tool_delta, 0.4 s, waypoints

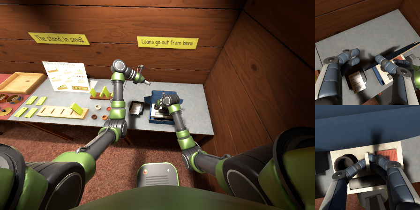R 45 743 484, 11 93 36, 99 -7 -14, 2, tips 0 -10 145, 12 9 146, -12 10 147. L -86 556 582, 36 79 50, 80 1 -59, 35, tips 0 27 145, 12 -26 147, -12 -26 147. Base. Head -3 56. Camera 1685, 0 83 56, 100 0 0

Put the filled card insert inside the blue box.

R488499529502500501498t500523488i500482491m500480489 L500500500500500500501t500500500i500500500m500500500 B500500500
